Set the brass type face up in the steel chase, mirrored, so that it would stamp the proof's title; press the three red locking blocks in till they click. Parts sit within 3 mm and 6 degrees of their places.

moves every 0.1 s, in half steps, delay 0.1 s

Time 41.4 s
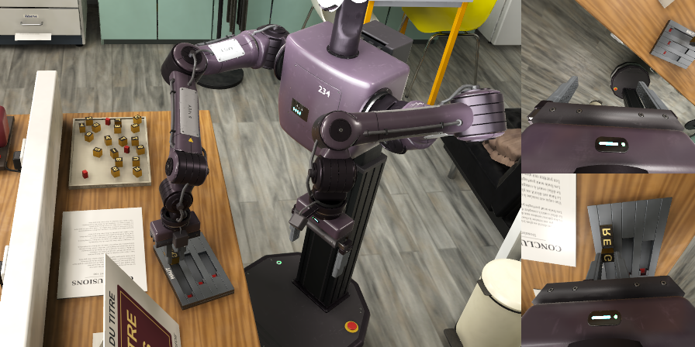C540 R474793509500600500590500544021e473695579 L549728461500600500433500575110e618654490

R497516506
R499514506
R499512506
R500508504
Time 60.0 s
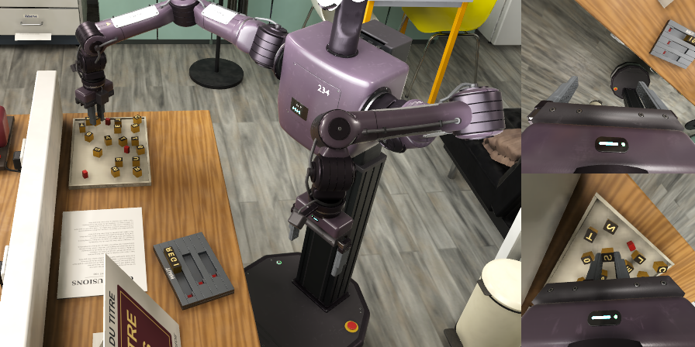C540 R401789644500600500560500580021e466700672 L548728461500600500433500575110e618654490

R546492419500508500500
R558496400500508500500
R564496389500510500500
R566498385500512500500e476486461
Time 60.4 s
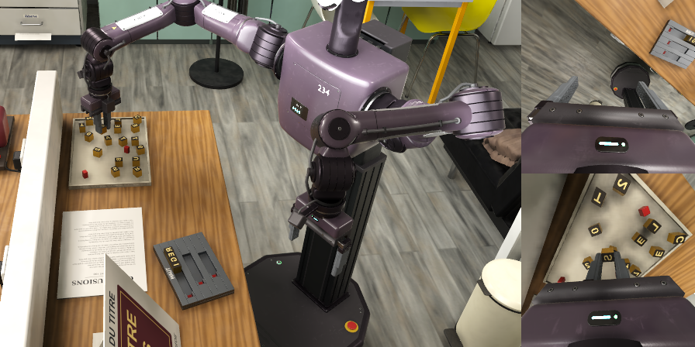C540 R411787625500600500565500576021e465699670 L548728461500600500433500575110e618654490

R566498385498510498500e472480448
R564496385498510498500
R564498385500512500500
R566498385500512500500
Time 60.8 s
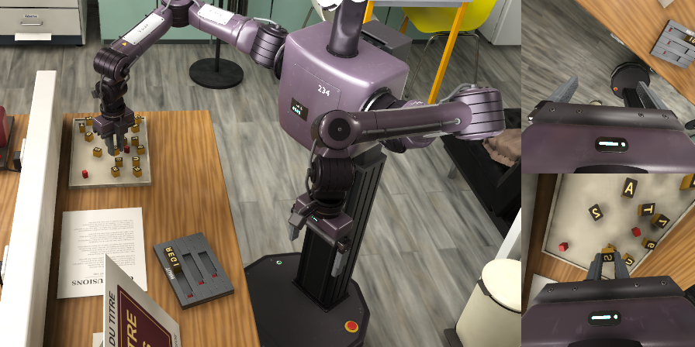C540 R425787599500600500571500570021e459696658 L548728461500600500433500575110e618654490

R566498385498510500500
R566498385498510500500e477490405
R564498387500510500500e482490397
R564496387500510500500e491482390
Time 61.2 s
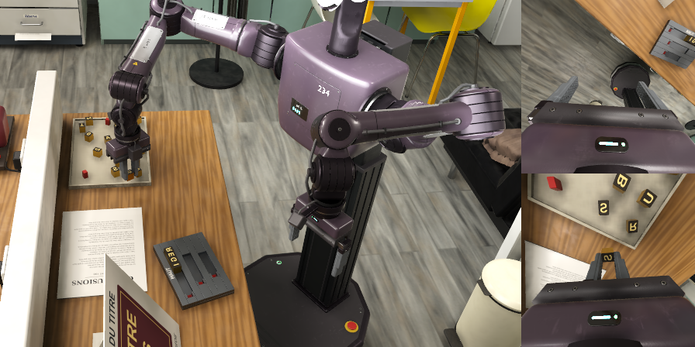C540 R439787573500600500577500564021e454694638 L548728461500600500433500575110e618654490

R564498387498512500500e499486387
R564496385498512500500e508494384
R564498387500510500500e516502385
R564498387500510500500e530492379
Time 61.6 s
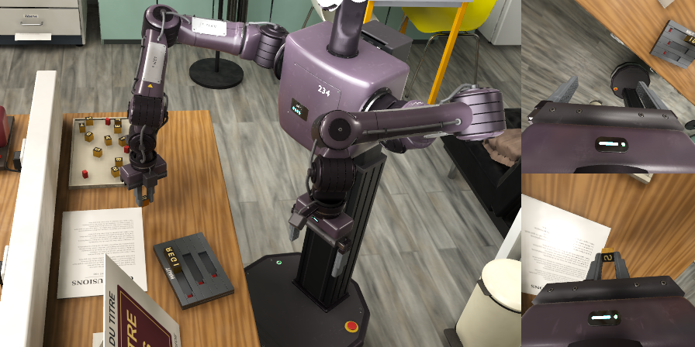C540 R453787547500600500582499557021e455692613 L549728461500600500433500575110e618654490

R564498387498510500500e540496382
R564496387498510502500e550506385
R564498389498510502500e560514388
R559500394500510500500e569516395
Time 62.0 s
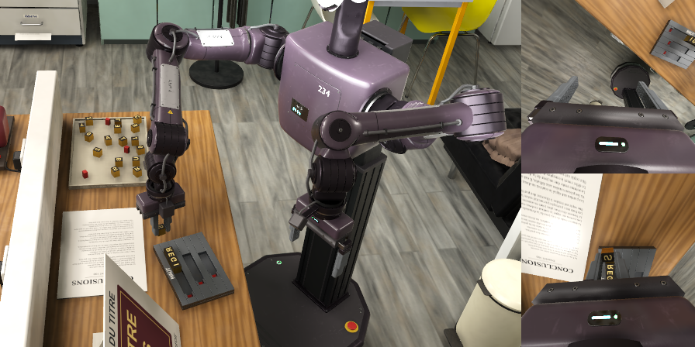C540 R467787521500600500586500551021e466692588 L549728461500600500433500575110e618654490

R553500406500510500500
R540502430498506500500
R527506457498504500500
R510506481
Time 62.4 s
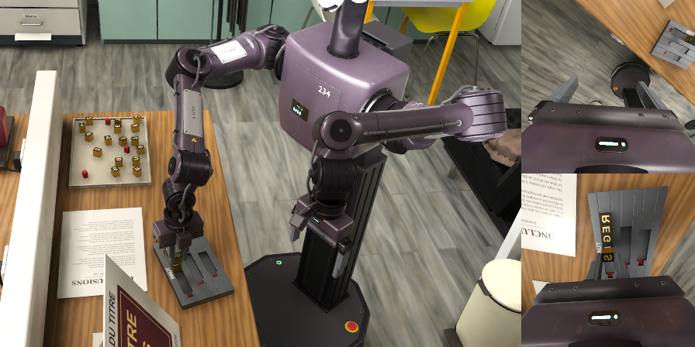C540 R478788502500600501589499545021e479696573 L549729461500600500433500575110e618654490

R502508496
R500506504
R502504504
hold
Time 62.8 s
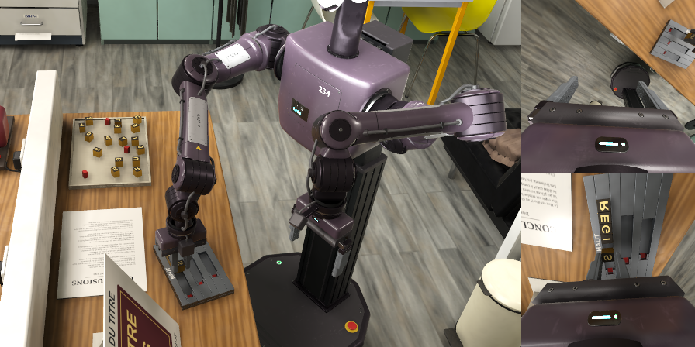C540 R479790501500600500590500544021e480697572 L549728461500600500433500575110e618654490

hold
hold
hold
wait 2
R499498508
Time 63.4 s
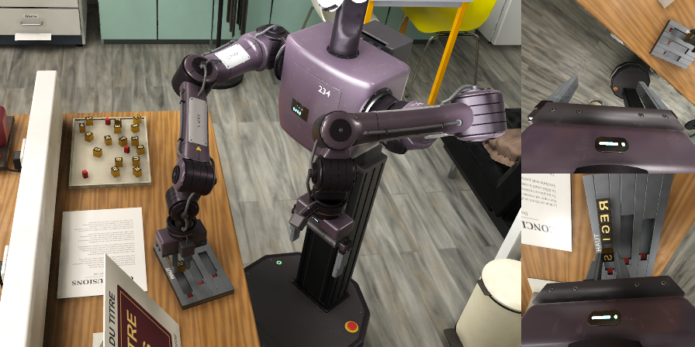C540 R479790501500600500590500545021e480697572 L549728461500600500433500575110e618654490

hold
R499498506
hold
R500498504
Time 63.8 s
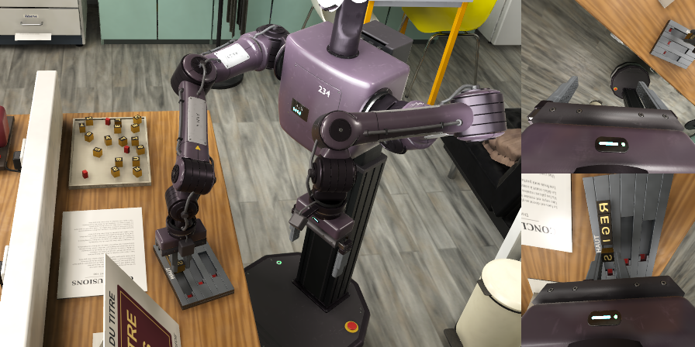C540 R478790501500600500590500545021e479697572 L549728461500600500433500575110e618654490

hold
R500502504
R502506502
R502512502
R502516504
R499518506
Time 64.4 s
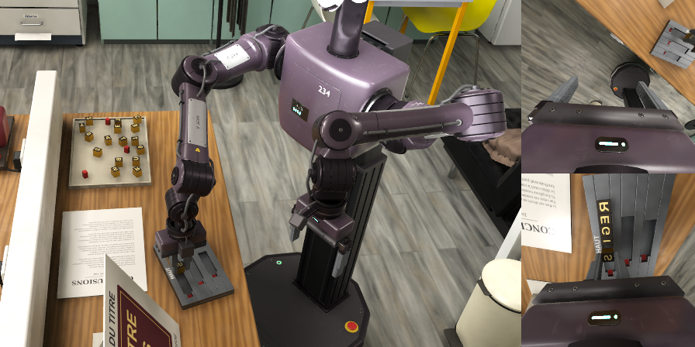C540 R479792501500600500590499545021e480699572 L549728461500600500433500575110e618654490

R497516506
R499514508
R501512508
R499510506
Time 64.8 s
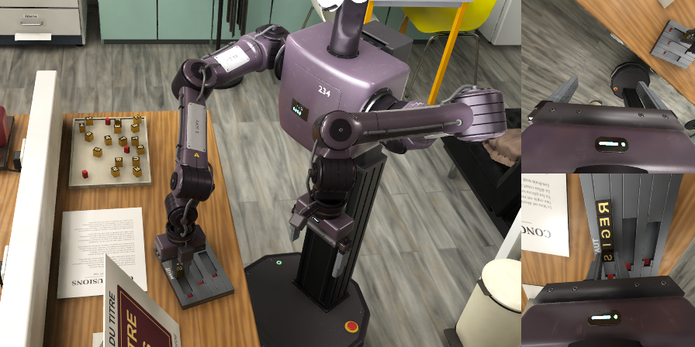C540 R478796502500600500590500545021e479701572 L549728461500600500433500575110e618654490

R498504504
hold
hold
hold
R500500504500500500512
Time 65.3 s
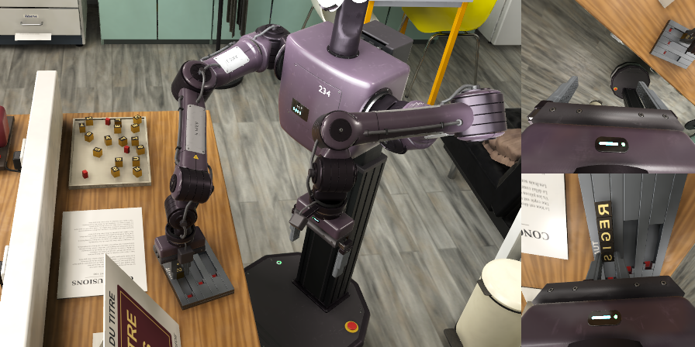C540 R478797502500600500590500545021e479702572 L549728461500600500433500575110e618654490

hold
hold
hold
hold
R502492504
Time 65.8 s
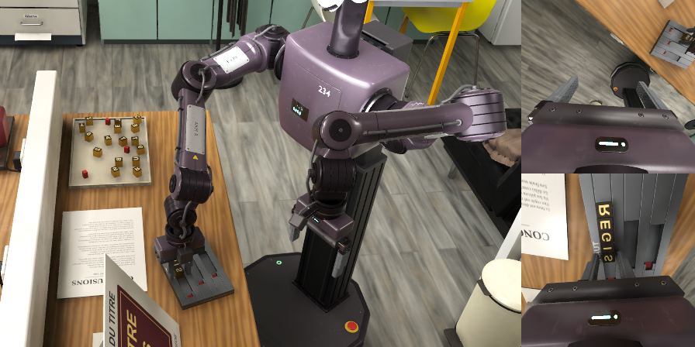C540 R478797502500600500590499545033e479702572 L549728461500600500433500575110e618654490

R502484504
R499476506
R499468508
R491466525
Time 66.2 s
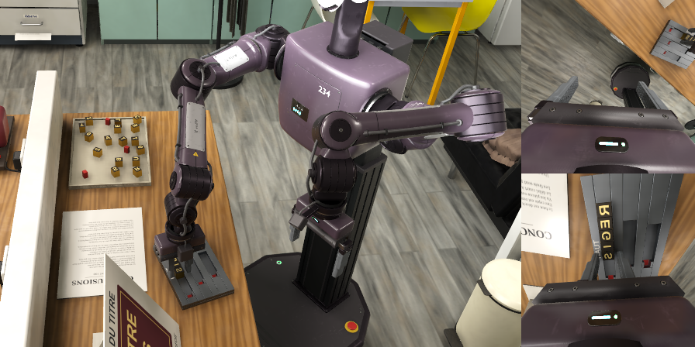C540 R478794502500600500590500544033e478699573 L549728461500600500433500575110e618654490

R476468548500502500500
R459478574
R448490597500502500500e438480581
R440498612500502500500e438484595
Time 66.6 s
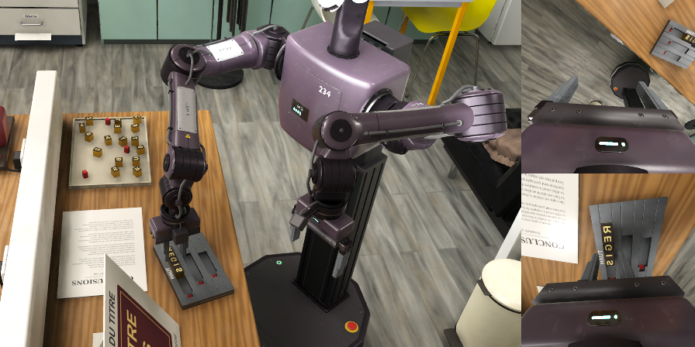C540 R473788511500600500590500544033e470695582 L549728461500600500433500575110e618654490

R438498616500504500500e446488602
R436498615e456494603
R436500615500502500500e465496605
R438500616e476496604
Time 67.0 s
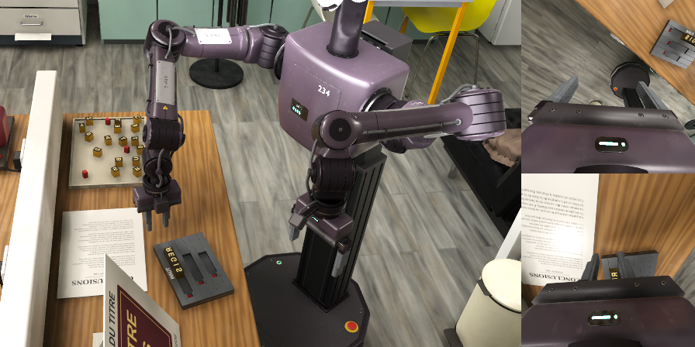C540 R457788539500600500591500542033e456692612 L549728461500600500433500575110e618654490

R438498616500504500500e486494601
R436498615
R436498615502502500500
R438500616502504500500
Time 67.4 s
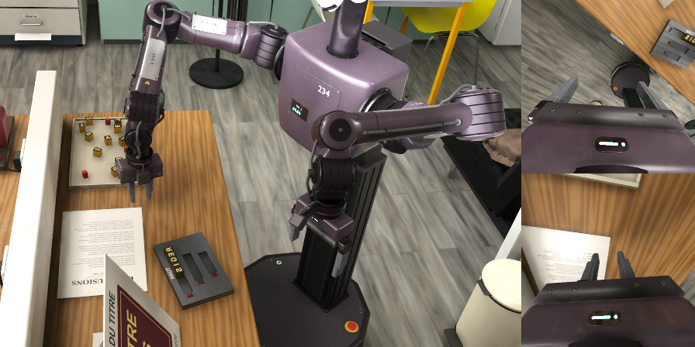C540 R445788561500600499592501540033e454691630 L549728461500600500433500575110e618655490

R438500616
R438500616500502500500e517504577
R436498615500504500500
R436498613
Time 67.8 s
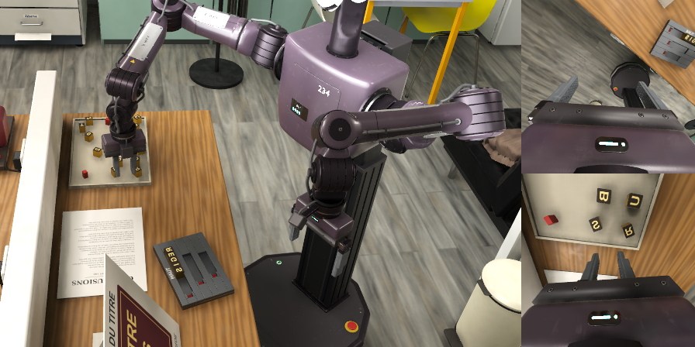C540 R429788589500600499593500538033e458693655 L549728461500600500433500575110e618654490

R438498614502502500500
R438498614502504500500
R438500614
R438498614500502500500e513504524
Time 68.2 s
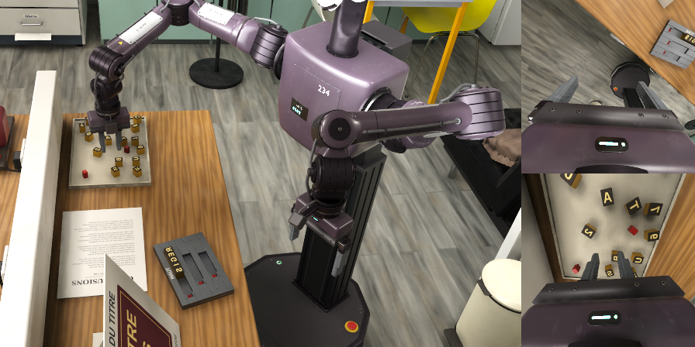C540 R414788615500600500594500535033e463697667 L548728461500600500433500575110e618654490

R438498614500504502500e507500511
R439498610e503504506
R441500608502502502500e495508493
R451502593502502500500e488506482
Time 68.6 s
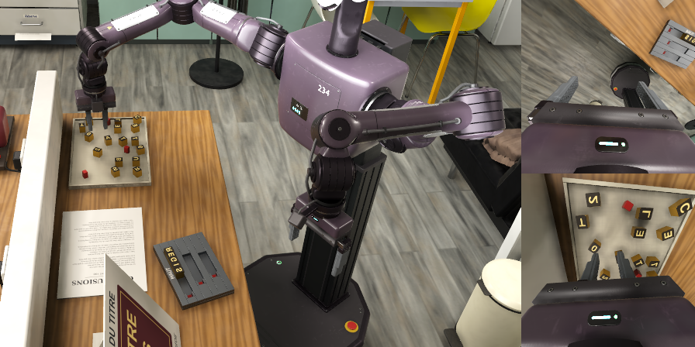C540 R400788640500600499594500533033e464698669 L548728461500600500433500575110e618654490

R462504570
R477506542
R492506519502502502500
R499506506
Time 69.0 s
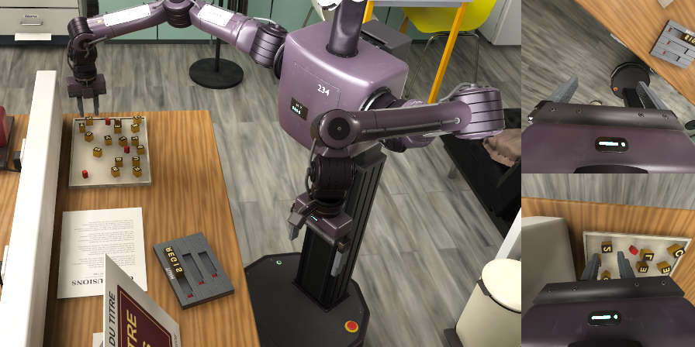C540 R392790653501600500595500533033e462699666 L548728461500600500433500575110e618654490

R502504500
R504502498500500500500
hold
hold
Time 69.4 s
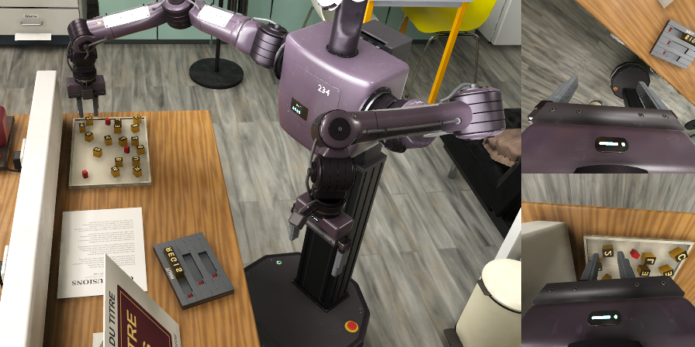C540 R392791654500600500595500532033e462699666 L548728461500600500433500575110e618654490

hold
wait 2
R504496498
R506496497
hold
